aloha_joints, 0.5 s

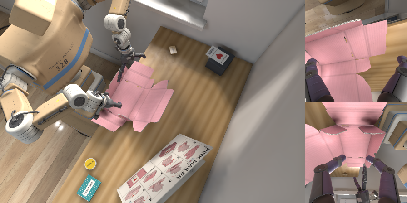R joints 120 28 -99 99 -64 30 -8, 411 -102 139, 1 42 -91, -100 2 0, 52, tips 0 -35 146, 0 34 147. L joints 126 18 -108 113 -64 12 83, 398 113 88, 22 -12 -97, 25 97 -7, 126, tips 0 101 126, 0 -102 129. Torso joints 417. Base. Camera 755 -367 1152, -15 32 -93, 89 45 1
[2.197, 0.310, -1.893, 1.975, -1.120, 0.218, 1.448, 1.00, 0.000, 0.101, 0.126, 0.000, -0.102, 0.129, 2.095, 0.495, -1.734, 1.720, -1.110, 0.528, -0.141, 0.41, 0.000, -0.035, 0.146, 0.000, 0.034, 0.147, 0.417, 0.000, 0.000, 0.000]

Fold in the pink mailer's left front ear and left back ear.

[2.153, 0.696, -1.984, 2.024, -0.885, 0.294, 0.593, 1.00, 0.000, 0.101, 0.127, 0.000, -0.102, 0.129, 1.946, 0.206, -1.814, 1.600, -1.075, 0.344, -0.065, 0.57, 0.000, -0.047, 0.146, 0.000, 0.046, 0.147, 0.416, 0.000, 0.000, 0.000]
